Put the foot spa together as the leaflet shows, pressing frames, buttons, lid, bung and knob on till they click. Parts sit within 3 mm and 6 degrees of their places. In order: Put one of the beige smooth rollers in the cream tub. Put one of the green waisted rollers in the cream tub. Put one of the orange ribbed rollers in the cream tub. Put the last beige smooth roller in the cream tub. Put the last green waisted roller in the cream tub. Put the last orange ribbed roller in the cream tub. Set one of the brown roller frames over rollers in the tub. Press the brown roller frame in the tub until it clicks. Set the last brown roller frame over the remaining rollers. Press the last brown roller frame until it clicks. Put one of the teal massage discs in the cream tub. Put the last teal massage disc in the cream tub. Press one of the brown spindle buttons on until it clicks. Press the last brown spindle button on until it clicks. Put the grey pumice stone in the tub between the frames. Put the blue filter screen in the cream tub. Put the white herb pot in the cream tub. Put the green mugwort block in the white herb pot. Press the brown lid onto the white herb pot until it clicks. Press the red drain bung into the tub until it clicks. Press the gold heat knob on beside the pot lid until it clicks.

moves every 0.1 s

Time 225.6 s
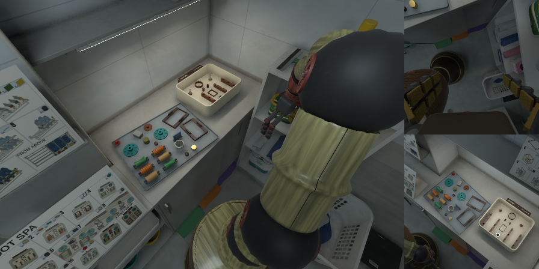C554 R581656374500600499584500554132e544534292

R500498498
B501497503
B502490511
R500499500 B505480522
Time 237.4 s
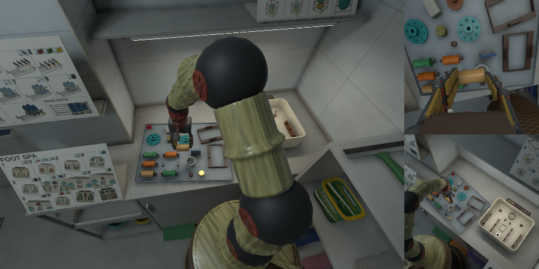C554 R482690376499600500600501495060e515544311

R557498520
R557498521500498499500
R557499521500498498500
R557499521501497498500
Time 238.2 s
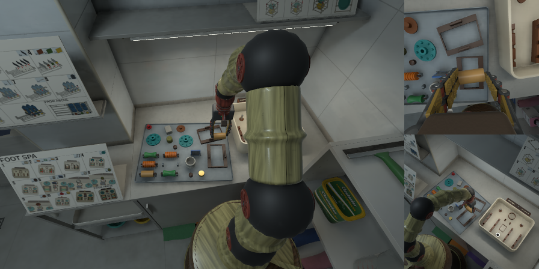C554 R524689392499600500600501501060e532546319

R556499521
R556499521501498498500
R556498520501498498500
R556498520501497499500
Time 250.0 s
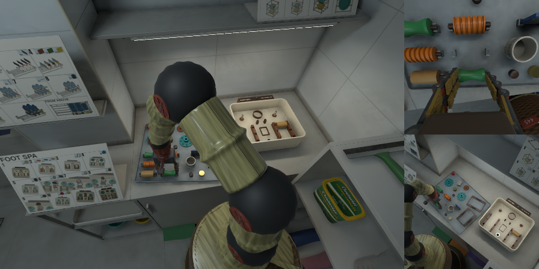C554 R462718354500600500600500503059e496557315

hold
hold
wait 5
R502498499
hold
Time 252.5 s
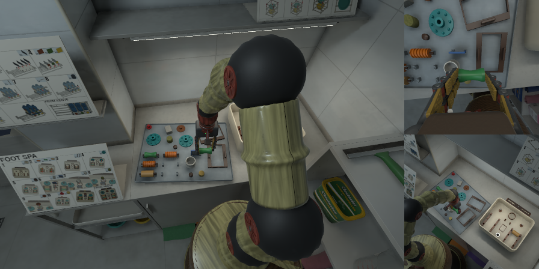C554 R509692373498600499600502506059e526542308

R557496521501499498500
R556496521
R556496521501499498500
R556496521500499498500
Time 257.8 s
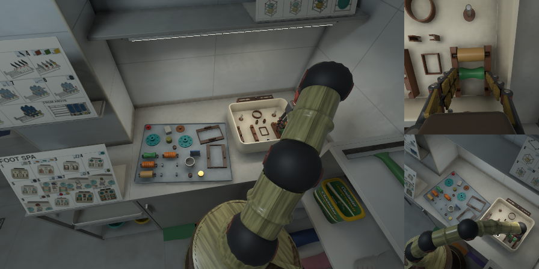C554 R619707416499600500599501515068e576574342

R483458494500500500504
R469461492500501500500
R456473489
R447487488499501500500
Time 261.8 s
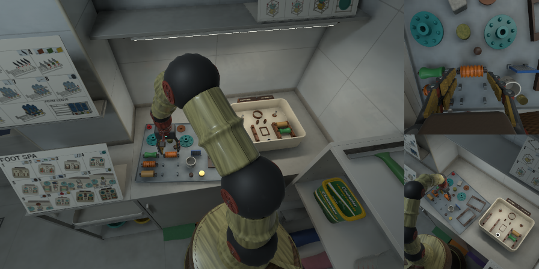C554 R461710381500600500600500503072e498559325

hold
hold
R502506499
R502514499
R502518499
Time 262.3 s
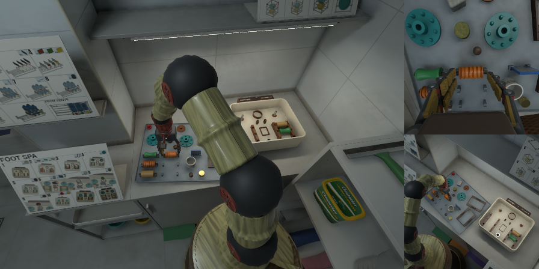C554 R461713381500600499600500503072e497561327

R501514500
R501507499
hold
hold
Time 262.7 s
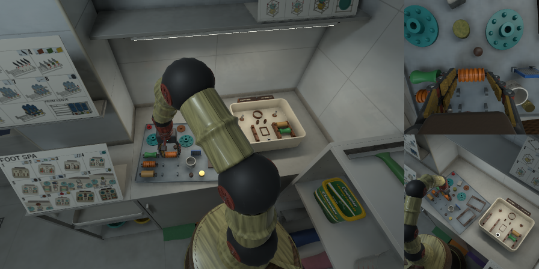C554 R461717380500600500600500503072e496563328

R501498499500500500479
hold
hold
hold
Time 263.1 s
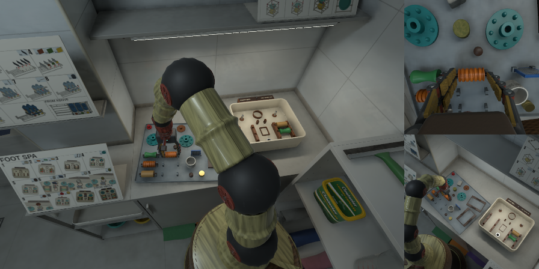C554 R461717380500600499600500503071e496563328

hold
R502498500
hold
hold
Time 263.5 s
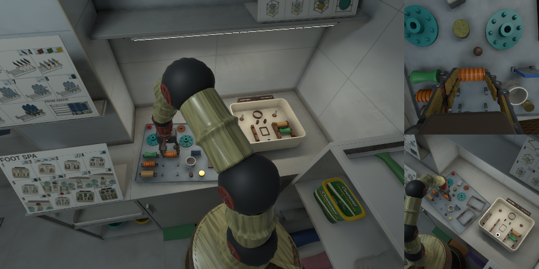C554 R461717380500600499600500503059e496563328

hold
hold
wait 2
R501489500
R502477500
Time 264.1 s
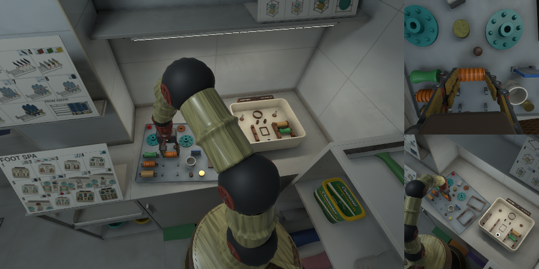C554 R461717380500600499600500503059e496563328

R508463501
R517456501
R530458504
R543467505499499500500
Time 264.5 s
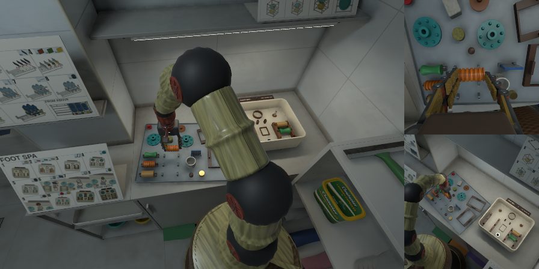C554 R467701382499600500600501503059e504553321

R552479508
R556488509500499499500
R557493508500499499500
R558494508500499499500
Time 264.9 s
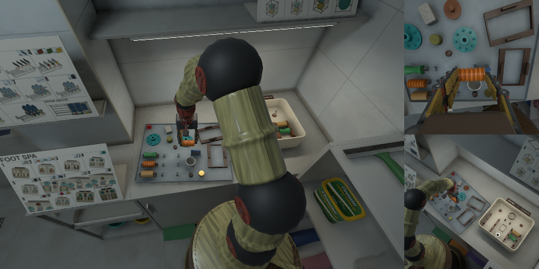C554 R488695385499600500600501504059e515548318

R558494508500499499500
R558494508
R557494508500498498500
R557494507
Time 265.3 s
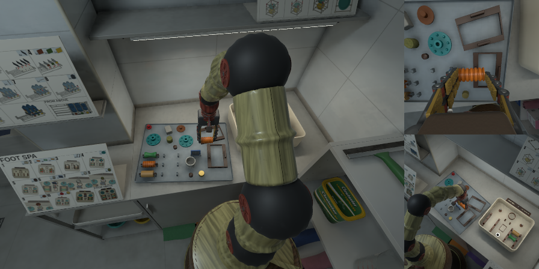C554 R508693388498600499600502505059e525547318

R557494508
R557494507501499499500
R557494508
R557494507500499499500
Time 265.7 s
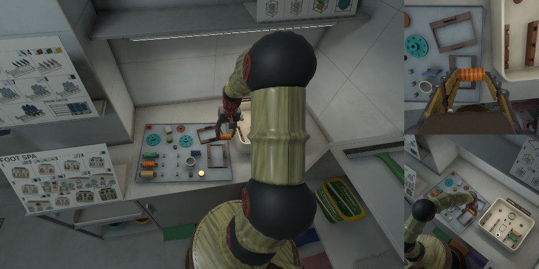C554 R534691392499600500600501508059e535546318

R557494508500498499500
R557494508
R556494507500499498500
R556493507500499498500
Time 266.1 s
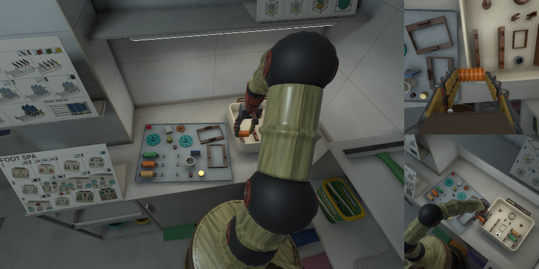C554 R557689395499600500599501510059e544547320

R556493507
R557494507500499499500
R557494507500499499500
R557494507500498499500
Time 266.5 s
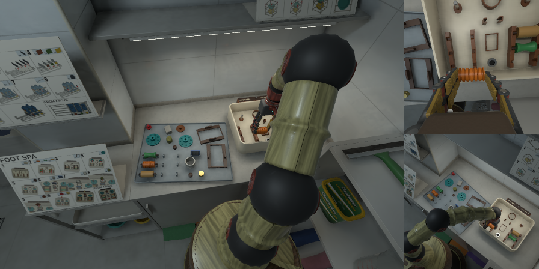C554 R580687399499600499599501511059e553550323

R556493507
R556494507
R556494507501499499500
R555497507
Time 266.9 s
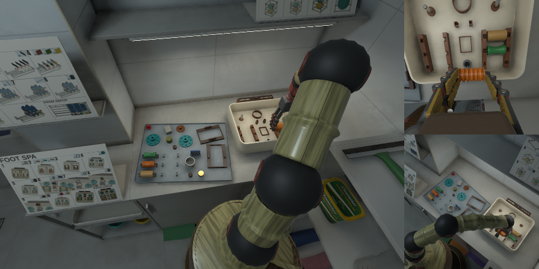C554 R603685402499600499599501513059e564554327

R551509506500499499500
R544523506500499499500
R529537504
R514543502
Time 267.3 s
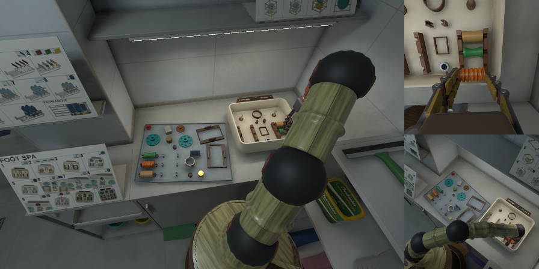C554 R620694405498600499599502514059e574563333

R503537499
R499526498
R499512498
hold
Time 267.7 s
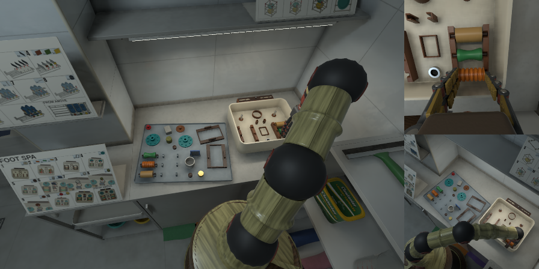C554 R621706405499600499599501514059e577569336

hold
hold
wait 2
R498498498
R498498497
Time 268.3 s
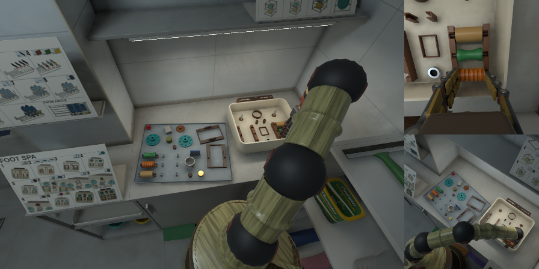C554 R621706405499600499599501514059e577569337

hold
R499498498
hold
hold
R499502499
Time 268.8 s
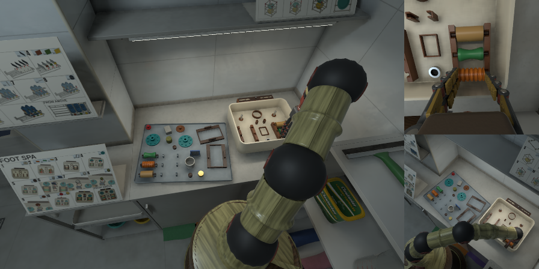C554 R621706404499600499599501514059e577569336

R499507498500499499500
R499510498
R499510499
R499505499
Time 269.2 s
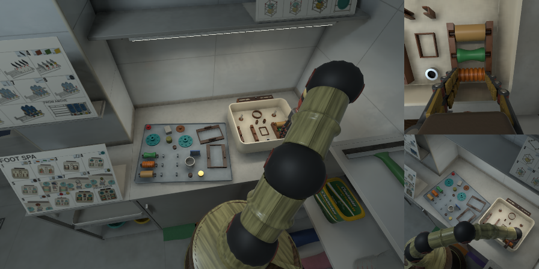C554 R620710404500600499599500515059e577571338

R500501498
hold
hold
R500498498500500500510
R499498498500500500509
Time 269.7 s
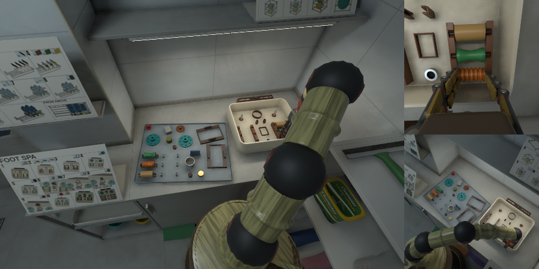C554 R620711404500600500599500515059e577571338

hold
hold
hold
hold
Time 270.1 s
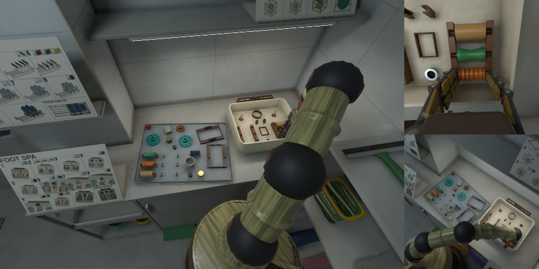C554 R620711404500600500599500515068e577571338

R500495499
R500485499
R497472498500500500504
R489459496
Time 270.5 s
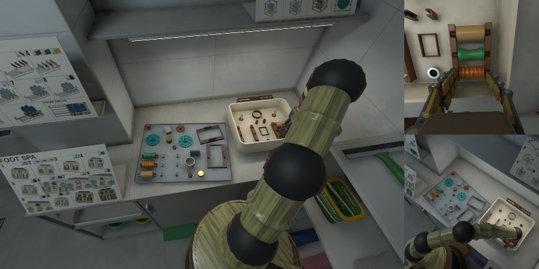C554 R620706404500600499599500515068e576568336

R477457492
R462465488500501501500
R451480485
R445492484
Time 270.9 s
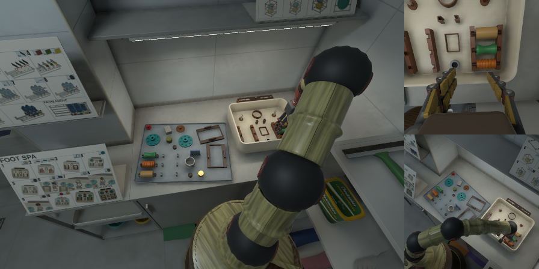C554 R606692401500600500599500514072e566557329

R444500484500501500500
R444503483
R444502483499501501500
R444501483499501501500
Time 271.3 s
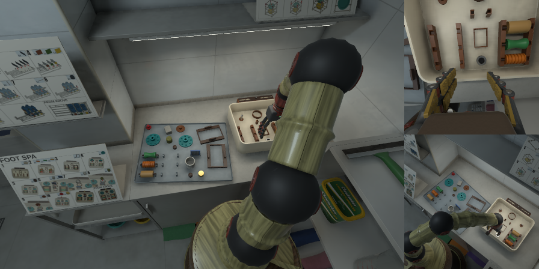C554 R584693394501600500599499513072e555551323

R444502483500501501500
R443502483500501501500
R443502483
R443502483500501501500
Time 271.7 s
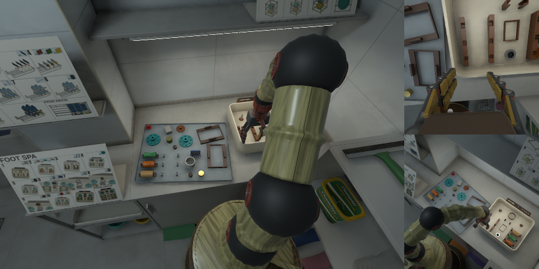C554 R564694389501600500599499512072e545547319

R444503483
R444502483500501502500
R444502484
R443502483
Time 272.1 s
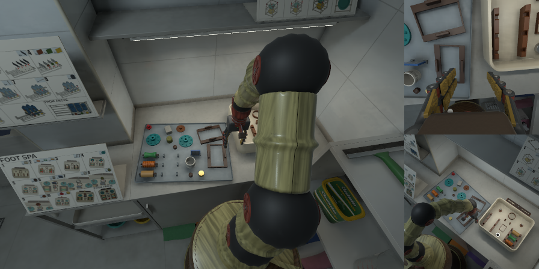C554 R538696382501600500599499510072e536545315

R443502483500501501500
R443502483
R443502483499501501500
R443502483499501502500
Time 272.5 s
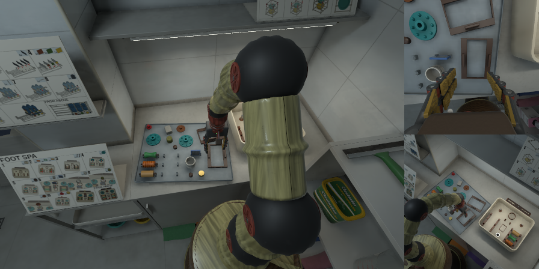C554 R515697375501600500600499509072e526545312

R443502484500501502500
R444502484500501502500
R443502484
R443502484500501502500
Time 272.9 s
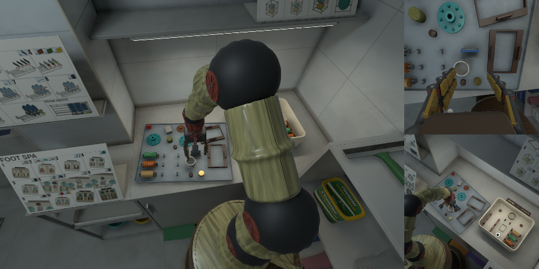C554 R495698369501600500600499507072e517546310

R443503484
R444502484
R444502485499501501500
R444502485
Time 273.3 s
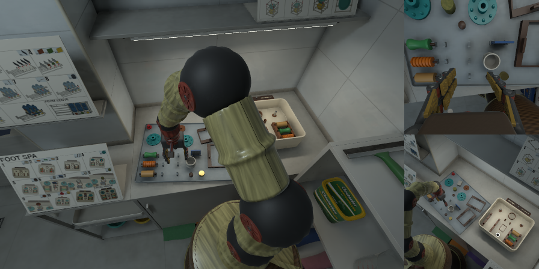C554 R470700362501600500600499506072e506548309

R444502485500501502500
R444502484500501502500
R446504484
R448510486499501502500
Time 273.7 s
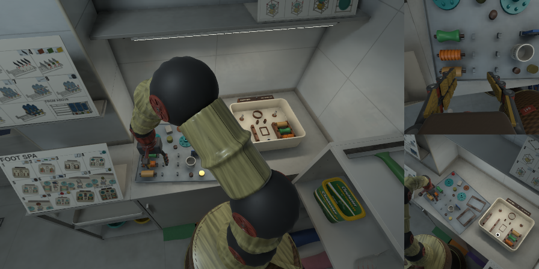C554 R447702356501600500600499505072e495551308

R457516489
R473519493
R488516497
R498508499
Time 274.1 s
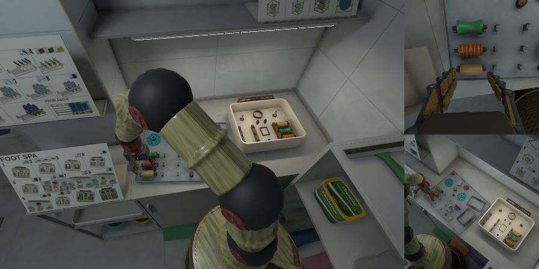C554 R435708352501600499600499504072e486557310

hold
hold
hold
hold
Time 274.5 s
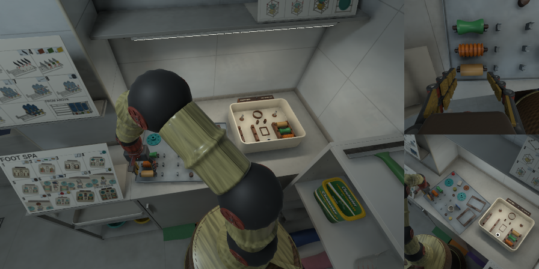C554 R434710352500600499600500504072e485558311

R501499501
R502499501
hold
hold
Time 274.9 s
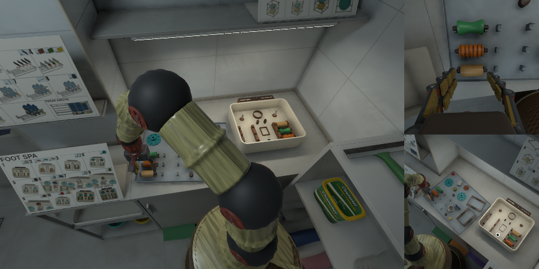C554 R434710353500600499600500504072e485558311

hold
R502507500500501500500
R502515501
R502519501
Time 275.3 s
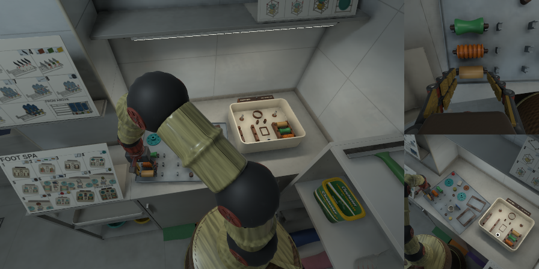C554 R435714353500600499600500503072e484560312

R501514501
R501507499
hold
hold
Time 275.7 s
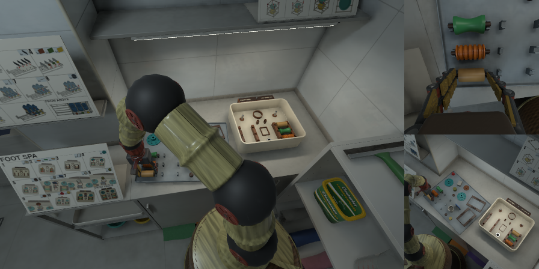C554 R435717353500600499600500503072e482562313

R502498500501500500479
hold
hold
hold
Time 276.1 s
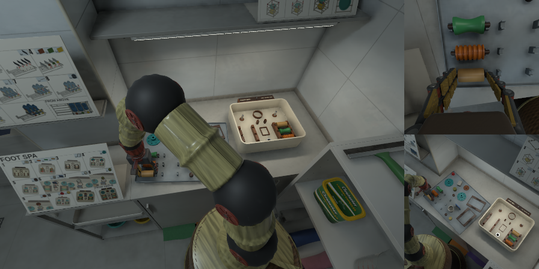C554 R435717353500600500600500503071e482562313

hold
hold
R501498500
hold
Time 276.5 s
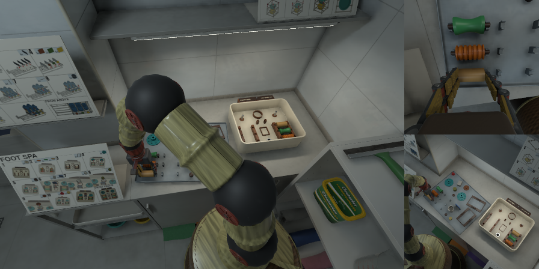C554 R435717353500600500600500503059e482562313

hold
hold
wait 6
R502487499
R502475500
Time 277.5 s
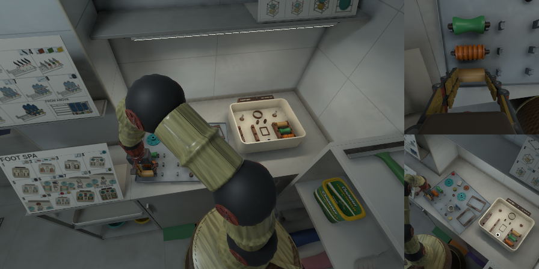C554 R435717353500600500600500503059e483562313

R506460502
R513454504
R525455511
R538463518499499499500
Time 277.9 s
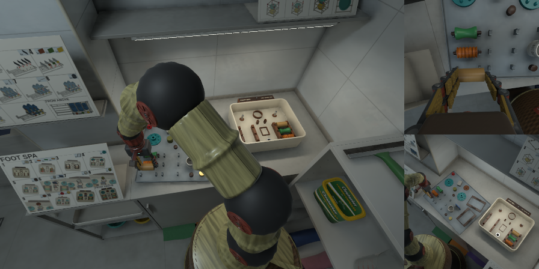C554 R439699355499600501600501503059e493552308

R548477524
R552489526500499499500
R554496527500499499500
R554496526500498499500
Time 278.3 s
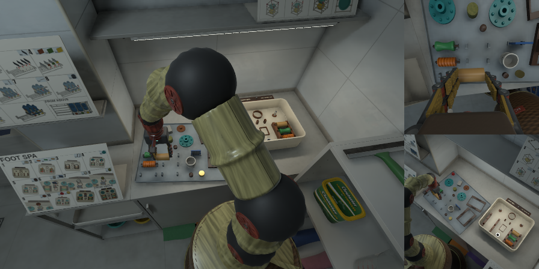C554 R458693365499600499600501505059e504547309

R554496526
R555496526501499499500
R555497527501499499500
R555497527501498499500
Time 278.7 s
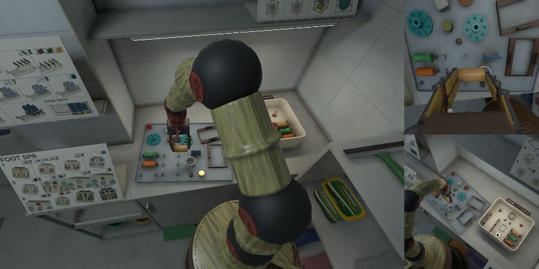C554 R480692376499600500600501507059e513546312

R554497527
R554496526500499498500
R554496526500499498500
R554497526500498499500
